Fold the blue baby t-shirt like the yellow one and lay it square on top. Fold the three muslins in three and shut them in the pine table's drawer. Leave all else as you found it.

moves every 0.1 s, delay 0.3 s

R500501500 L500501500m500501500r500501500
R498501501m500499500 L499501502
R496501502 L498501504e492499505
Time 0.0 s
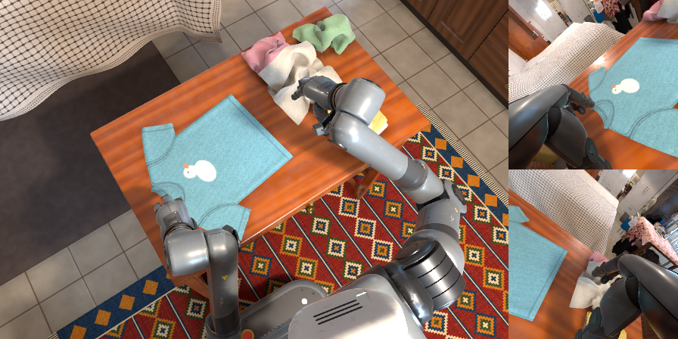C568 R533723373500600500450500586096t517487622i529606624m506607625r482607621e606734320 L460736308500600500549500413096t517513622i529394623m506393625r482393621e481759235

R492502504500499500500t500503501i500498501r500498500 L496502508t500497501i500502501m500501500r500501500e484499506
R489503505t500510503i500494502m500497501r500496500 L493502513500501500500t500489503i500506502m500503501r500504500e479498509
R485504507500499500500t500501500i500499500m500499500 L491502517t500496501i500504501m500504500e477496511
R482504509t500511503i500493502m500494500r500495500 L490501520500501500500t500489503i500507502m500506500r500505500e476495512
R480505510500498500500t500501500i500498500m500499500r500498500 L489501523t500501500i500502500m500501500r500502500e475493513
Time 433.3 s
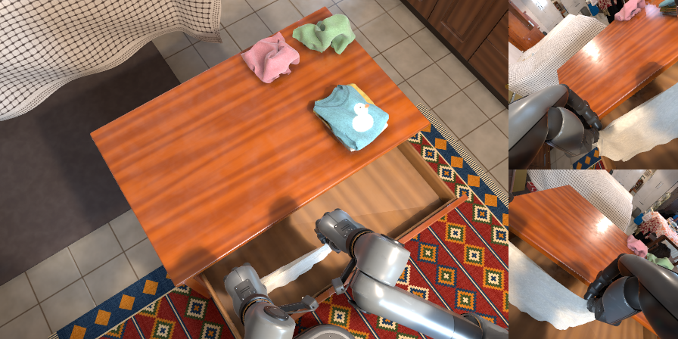C568 R540735298504600494448507585000t515547621i524554624m506556624r487550621e625718239 L498735271503600494552493415000t515454620i524443624m506444623r487448621e444628227

R500509500 L500510499
R500507500 L500507500
R500504500
L500502500
hold
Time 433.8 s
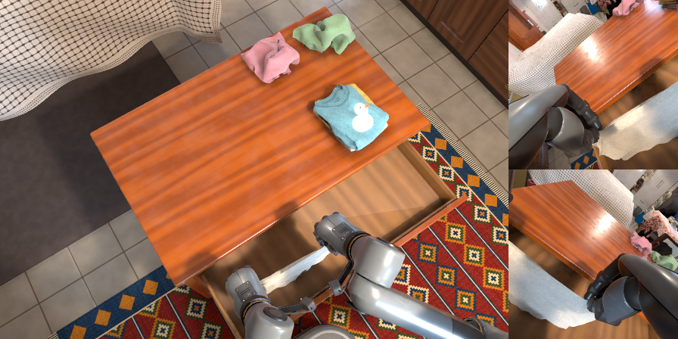C568 R540742298504600494448507585000t515547621i524554624m506556624r487550621e627717237 L498742271503600494552493415000t515454620i524443624m506444623r487448621e443636227

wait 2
R500503501 L500502500
R500505501 L499504501
R499506502 L499507502
R499508502501499501500 L498509502501500500500e497510497
R498511503 L497510504e495513495
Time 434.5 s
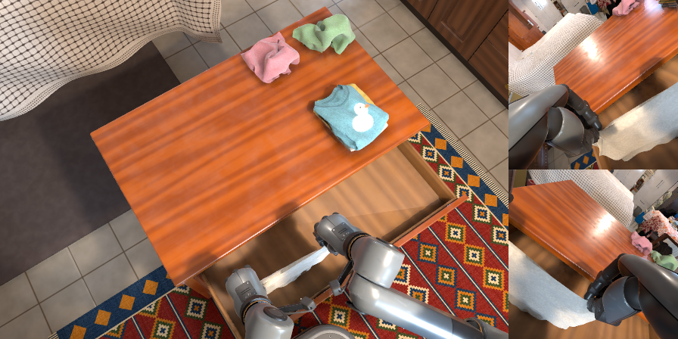C568 R540742298504600494448507585000t515547621i524554624m506556624r487550621e627717237 L498742271503600494552493415000t515454620i524443624m506444623r487448621e443637228

R497512504501500501500 L497512504501500501500e495512497
R497512506 L496512505501500501500
R497513507501500501500 L496512506
R496513507502500501500 L496512507502500501500
R495511507502500501500 L496512507
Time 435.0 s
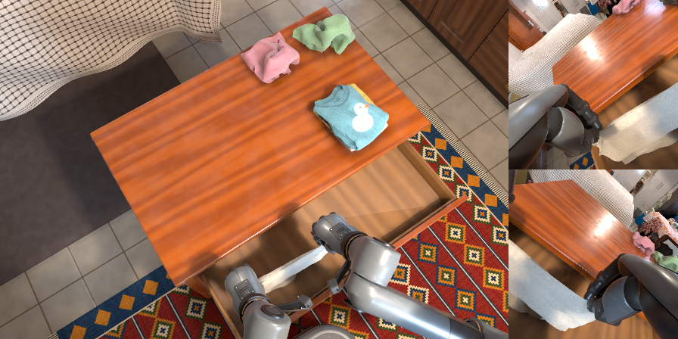C568 R539747300503600495447505585000t515546621i524554624m506556624r487550621e627717236 L497747273503600495552494415000t515454620i524443624m506444623r487448621e442643227

R495511508502500501500 L495512508501500501500
R495511509 L495511509502500501500
R496511509501500501500 L495511508
R496511508501500501500 L495511508501500500500
R495511508502500501500 L495510509501500501500e500509499
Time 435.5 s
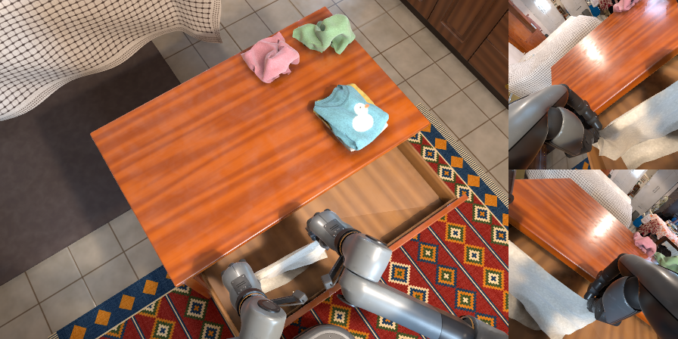C568 R537753304501600498447502585000t515546621i524554624m506556624r487550621e625717237 L494753277501600497552497415000t515454620i524443624m506444623r487448621e442648228

R495510509 L495510508502500501500e497515494
R495510509501500501500 L494511508
R495511508501500501500 L494511509501500501500
R495511509 L495510509501500501500
R495510509501500501500 L495510509
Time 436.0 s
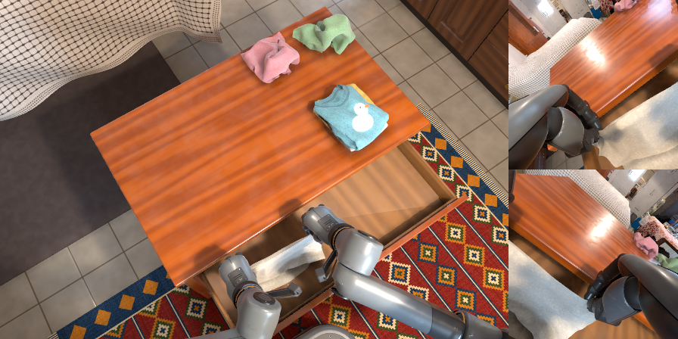C568 R534758309500600500447500585000t515546621i524554624m506556624r487550621e623718240 L492758282500600500552500415000t515454620i524443624m506444623r487448621e442654227

R495509509502500501500 L495510509501500500500
R495509509 L494509508
R496508507 L495508506501500501500
R497506506 L497506506
R498505505 L498505504
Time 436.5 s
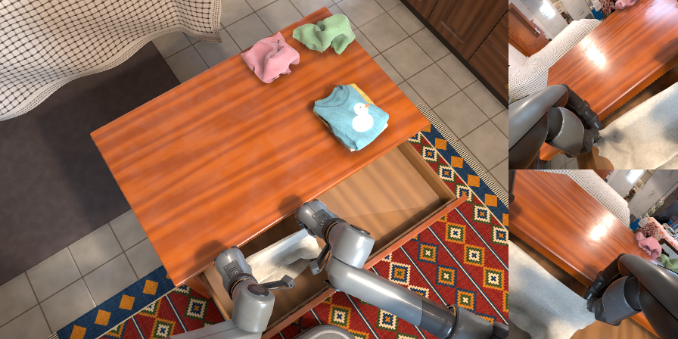C568 R531764314498600502447497585000t515546621i524554624m506556624r487550621e620719242 L489764287499600502552502415000t515454620i524443624m506444623r487448621e444659228

R498504503 L498504503
R499502501501500500500
hold
hold
hold
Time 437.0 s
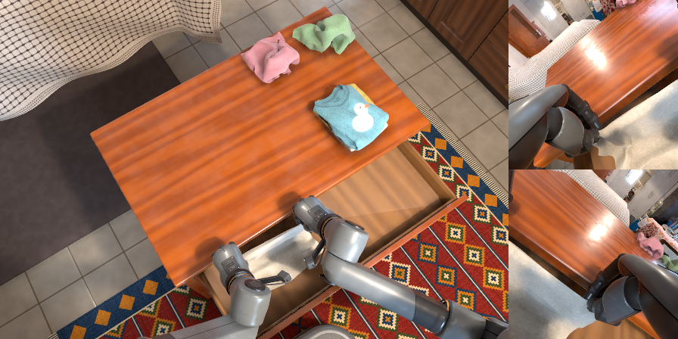C568 R530767317498600502447497585000t515546621i524554624m506556624r487550621e617719244 L487767290498600502552503415000t515454620i524443624m506444623r487448621e445661228

R501502499 L500501499
R501502498 L500502498e500497501
R501503497 L501503497e501498502
R502504497 L502503497e501500501
R503504496 L502503496
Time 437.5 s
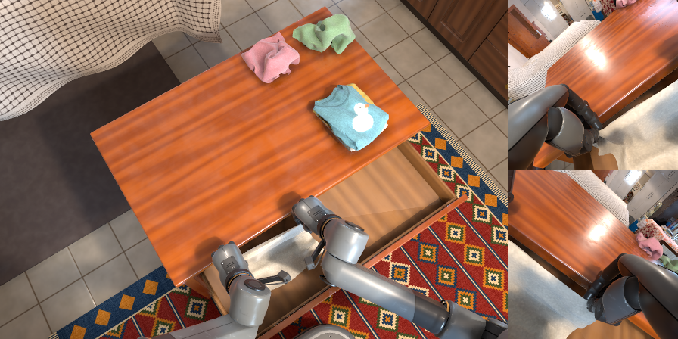C568 R530767317498600503447496585000t515546621i524554624m506556624r487550621e618719244 L487767290498600502552503415000t515454620i524443624m506444623r487448621e445661228

R503504496499500500500 L502504496500499500500
R503504496 L502505496
R503504496 L502504496
R502504496 L502504496
R502504496 L502504496
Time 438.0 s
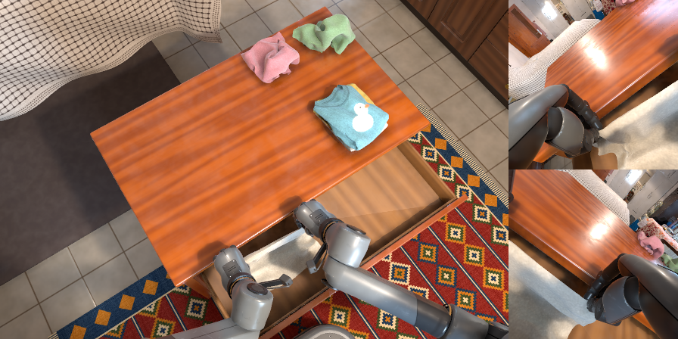C568 R531768315498600502447497585000t515546621i524554624m506556624r487550621e619719242 L488768288498600502553503415000t515454620i524443624m506444623r487448621e445662229

R502505496 L502504496
R503505496 L502504496
R503504496499500499500 L502504496
R502504496 L503505496500500499500
R502504496 L503505496
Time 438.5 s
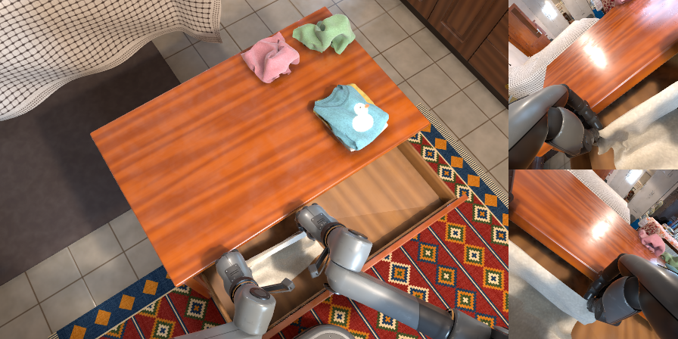C568 R532770312498600502447497585000t515546621i524554624m506556624r487550621e620719240 L489770286498600502553503415000t515454620i524443624m506444623r487448621e445663228

R503505496 L502504496499500500500
R502504496 L502504496e501498502
R502504496499500499500 L502504496e501498502
R503505497 L502504496
R503505497 L502505496499500499500
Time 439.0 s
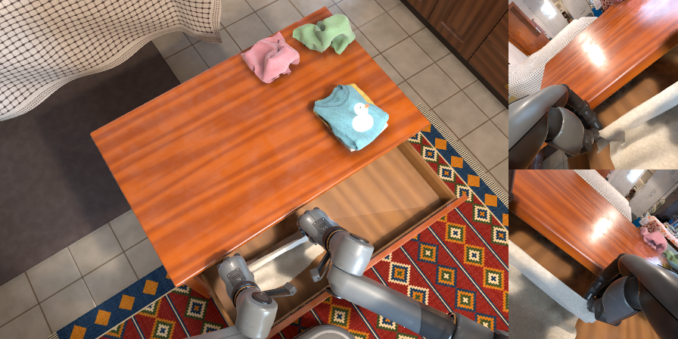C568 R533772310499600501447498585000t515546621i524554624m506556624r487550621e621719238 L490771284499600502553502415000t515454620i524443624m506444623r487448621e445665228

R503505496 L502505496
R502504496499500500500 L502504496
R502504496 L502505496499500500500
R502504497499500499500 L502505496
R502505497 L502505496499500499500
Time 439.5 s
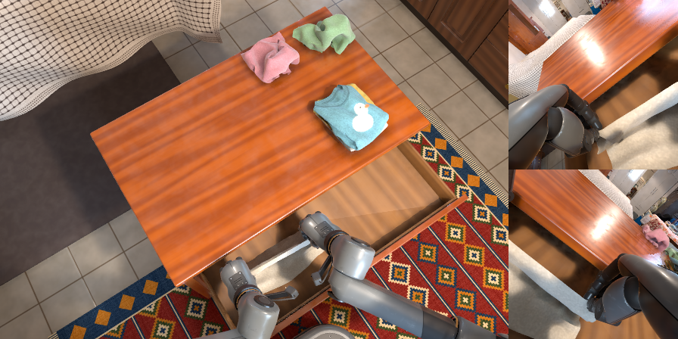C568 R535774308500600500447500585000t515546621i524554624m506556624r487550621e622719237 L492773282500600501553501415000t515454620i524443624m506444623r487448621e446666228

R502505496 L502505496e498503496
R503505496499500500500 L501504497e498504496
R503504496499500499500 L502504496499500500500e498504496
R502504496 L502505496e498504496
R502505496 L502505497499500499500e498503496
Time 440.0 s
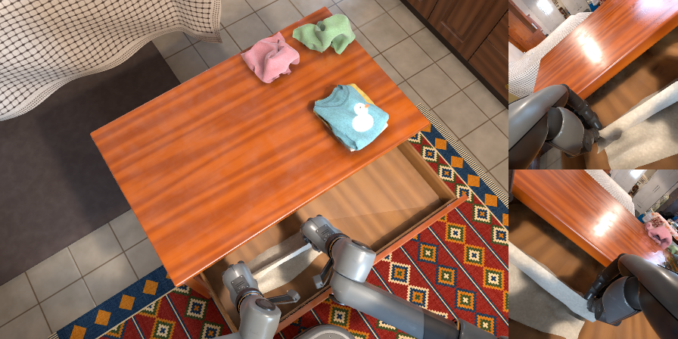C568 R536775306500600499447501585000t515546621i524554624m506556624r487550621e622719236 L493775279501600499553499415000t515454620i524443624m506444623r487448621e446668227

R502505497499500500500 L502505497e499503497
R502505497 L502505496
R502505497499500499500 L502505496499500500500
R502505496 L502505496
R502505496499500499500 L502505496499500499500
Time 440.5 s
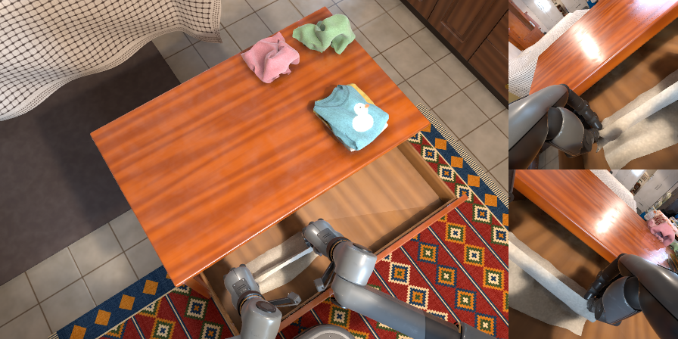C568 R537777304501600497448503585000t515546621i524554624m506556624r487550621e623719234 L494777278502600498553497415000t515454620i524443624m506444623r487448621e445671225

R502505496 L502505497
R502505497499500500500 L501505497499500499500
R502505497499500500500 L502505496
R503505497499500499500 L502505496499500500500
R502505496499499499500e504498503 L502505497499500500500
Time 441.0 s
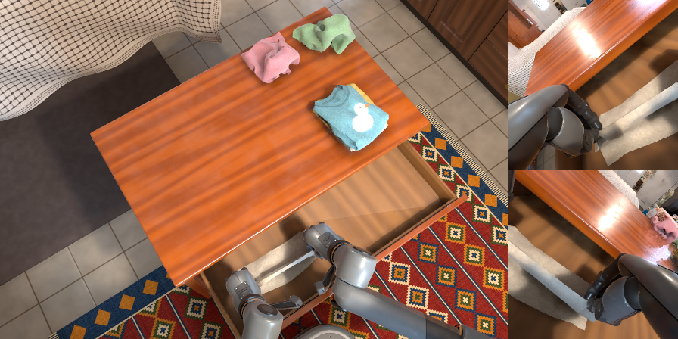C568 R538780302503600496448505585000t515546621i524554624m506556624r487550621e623718233 L495779276503600496553495415000t515454620i524443624m506444623r487448621e446672225

R502505497 L501505497499500499500
R502505498499500499500 L502506497499500499500
R502506497 L502506497
R502505497 L502505497499500500500
R502506497499500500500 L501505497
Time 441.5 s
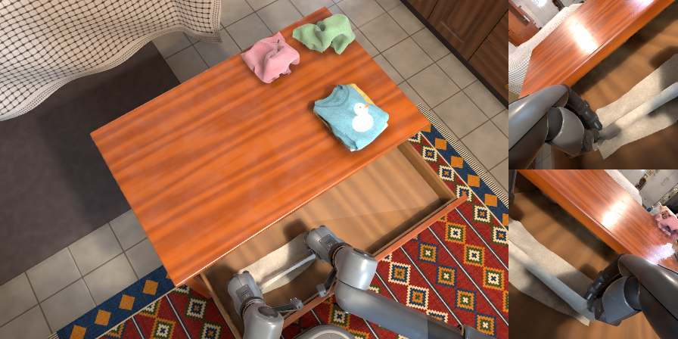C568 R539782300504600494447507585000t515547621i524554624m506556624r487550621e624718234 L496782274504600494553493415000t515454620i524443624m506444623r487448621e446674224

R502506498 L501506497499500499500
R502506498499500499500 L502506498
R501506498 L501506498
R501506498 L501506498
R501506498 L501506498
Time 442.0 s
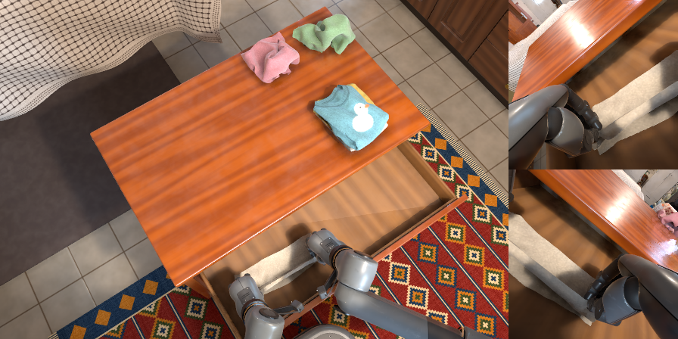C568 R540784298504600492447509585000t515547621i524554624m506556624r487550621e624718233 L497784272505600493553491415000t515454620i524443624m506444623r487448621e447676224

R501506498 L501506498499500500500
R501505498499500500500 L501506498
R501505499 L500505499
hold
hold
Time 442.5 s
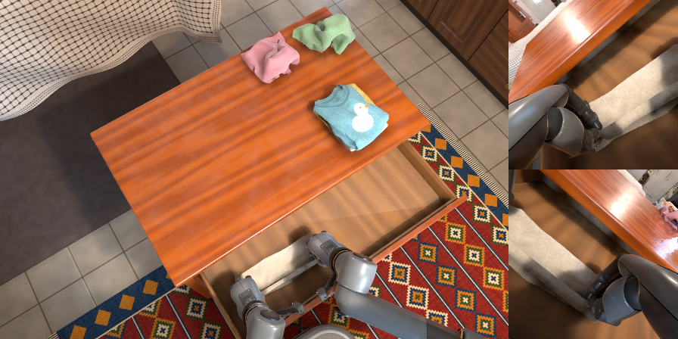C568 R541787297505600491448510585000t515547621i524554624m506556624r487550621e624718232 L498787271505600492552490415000t515454620i524443624m506444623r487448621e448678224

hold
R500500500
R500499500501500500500 L500499500e499495502
R500498501 L500498501501500500500e498494502
R499497501501500500500 L499497501
R499496502501500501500 L499496501501500501500
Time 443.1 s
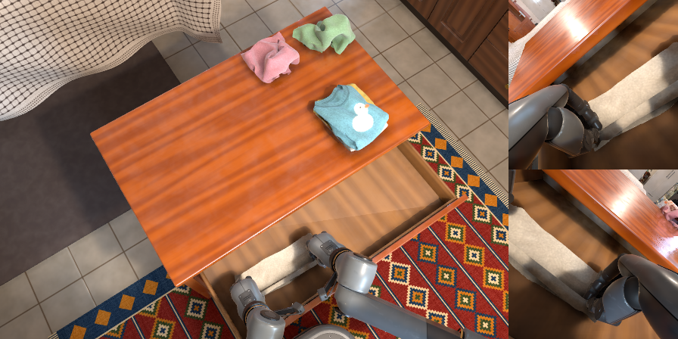C568 R541787297505599491448510585000t515546621i524554624m506556624r487550621e624718232 L498788271505600492552490415000t515454620i524443624m506444623r487448621e448678224

R499496501502500501500 L499495502
R500496501 L499496502502500501500
R499496501502500501500 L499496502
R499496502 L499496501501500501500
R499496502501500501500 L499496502501500501500
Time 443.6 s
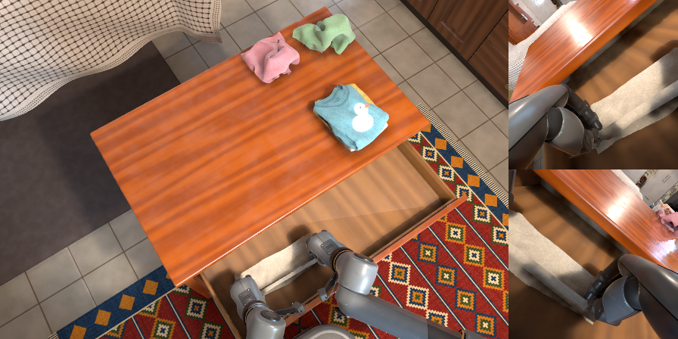C568 R540785298504600494448507585000t515546621i524554624m506556624r487550621e625718232 L498785272504600494552492415000t515454620i524443624m506444623r487448621e447677224

R499496502502500501500 L499496502502500501500
R499496502 L499496502
R498496502502500501500 L499496501502500501500
R498496503 L499497502
R499496502502500501500 L499497502501500501500
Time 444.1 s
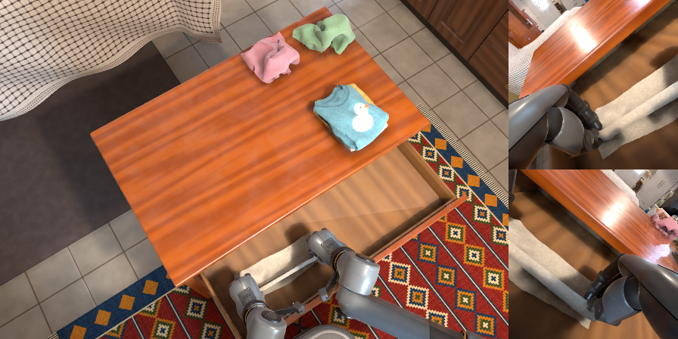C568 R540782299502600497447504585000t515546621i524554624m506556624r487550621e625718231 L497782273502600497553496415000t515454620i524443624m506444623r487448621e447676224

R499496502502500501500 L499496502502500501500e499494503
R499497502502500501500 L499496502502500501500
R499497503502500501500 L499497502502500501500
R499497503502500501500 L498497502
R498496502502500501500 L498497502501500501500
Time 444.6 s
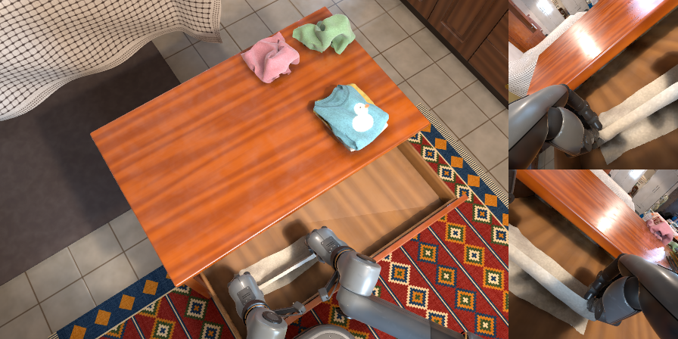C568 R539779300500600500447500585000t515546621i524554624m506556624r487550621e625718230 L496780274501600500553500415000t515454620i524443624m506444623r487448621e446674224

R498496502502500501500 L498496503502500502500
R499497502502500501500 L499496503
R499497503502500501500 L499496502502500501500
R498497503502500501500 L498497502502500501500
R498496502 L498497502502499501500
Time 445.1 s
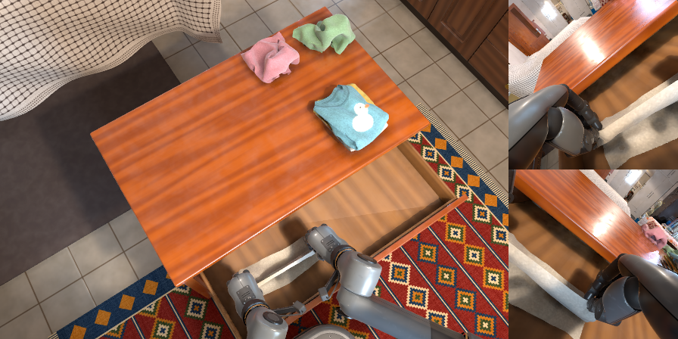C568 R538777302498600504448496585000t515546621i524554624m506556624r487550621e625718230 L495777275498600503553504415000t515454620i524443624m506444623r487448621e446673224

R498496502501500501500 L498497503502499501500
R499497503502500502500 L499497503502500501500
R499498503502500502500 L499497503502501502500
R498497503502500501500 L499497502502500502500
R498497503502500501500 L498497502502500501500
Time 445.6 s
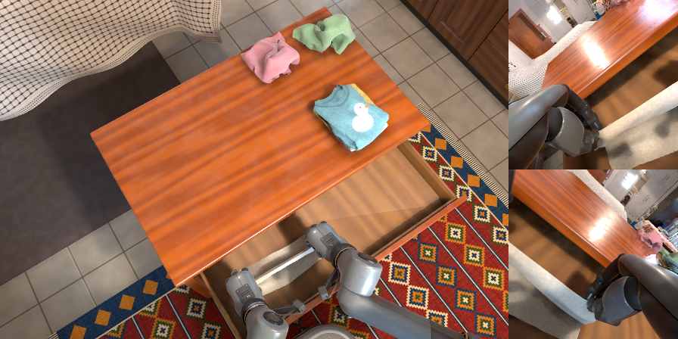C568 R537774303496600507448492585000t515546621i524554624m506556624r487550621e625718230 L494775277496600507553508416000t515454620i524443624m506444623r487448621e445673224

R498497503502500501500 L498497503502500501500m500508497
R498497502502500501500 L498497503502500501500
R498497503502500501500 L498498503502500501500
R498498503502499502500 L498498503502500502500i498519492
R498498504503499502500 L498498504502500502500r500501500e501496503
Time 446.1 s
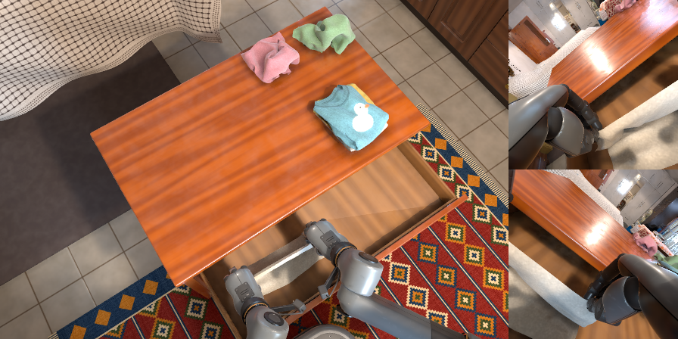C568 R536772305494599511448488585000t515546621i524554624m506556624r487550621e625718229 L493772279494599511553512416000t515454620i524443624m506444623r487448621e445672224

R499499504503500501500 L498498504502500501500e501496503
R498499503502500501500 L498498504502500501500t506477488
R498499504503500502500 L497498504503500502500m500508496
R498499505503500502500 L497499504503500502500
R498499504503500502500 L498500504503500502500e499503497
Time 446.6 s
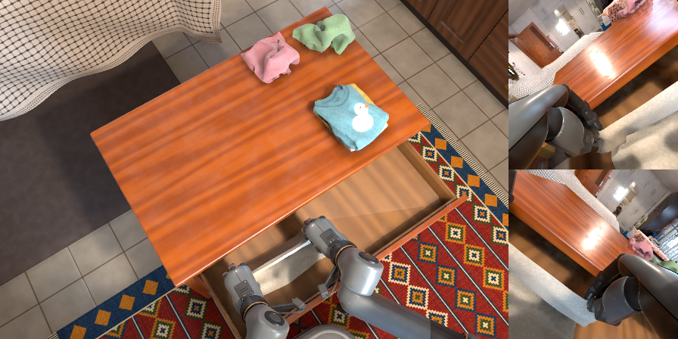C568 R535770307492599515448483584000t515546621i524554624m506556624r487550621e625718229 L492770281492599514552517416000t515454620i524444625m506444624r487449621e445671225

R497499504503500502500 L498500504503500502500e499505495
R497501504503500502500 L497500504503500502500e498504495
R497501504503500502500 L497500504503500502500e499504496
R497500504503500502500 L497501504503500502500e499503497
R498500504503500502500 L497501504503500502500
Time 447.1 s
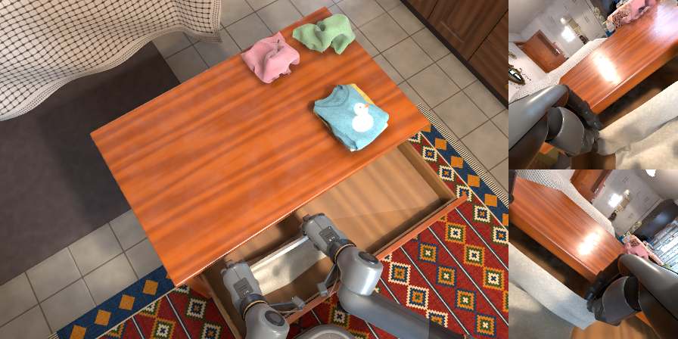C568 R533769310488597520449476582000t515546621i524554624m506556624r487550621e624718228 L491769283488597520551523417000t515454620i524444625m506444624r487449621e445673224

R498501505503500502500 L498500504503500502500
R498500505503500502500 L498500504504500502500
R497500505504500503500 L497501504504500502500
R498501504504500503500 L497501504503500502500
R498501504504500502500 L497501504503500502500
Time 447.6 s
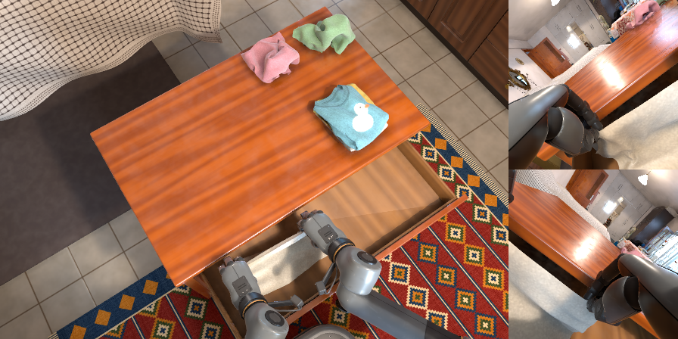C568 R532769313484595526450470581000t515546621i524554624m506556624r487550621e622719227 L489769286484595526550530419000t515454620i524444625m506444624r487449621e446675223

R498502503504500502500 L498502504504500503500
R499504502504500503500e494501492 L499504503505500503500
R499506502504500503500e495501493 L500506501504500502500
R500507501503500502500e495501494 L499506501503500502500
R500507501502500501500e495500495 L499507500
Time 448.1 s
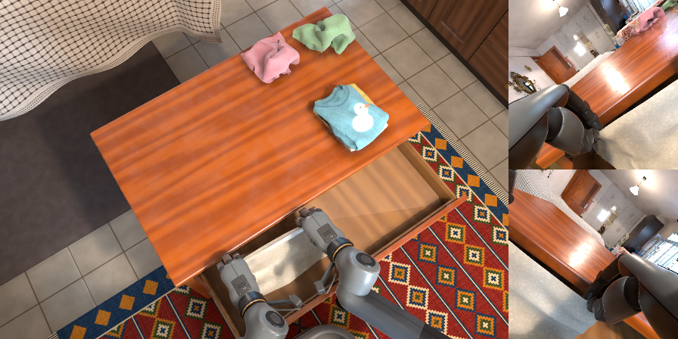C568 R530769315480592533451462578000t515546621i524554624m506556624r487550621e619719224 L488769289480593532549538421000t515454620i524444625m506444624r487449621e447677223

R500507500502500501500e496500496 L500507500501500501500e501506496
R499507500e496500496 L500507500502500501500e501508495
R500507500501500501500e496501497 L499507500e501507496
R500507500e497500497 L500507500e501505496
R500507500501500501500e497500497 L500506500501500501500e501505497
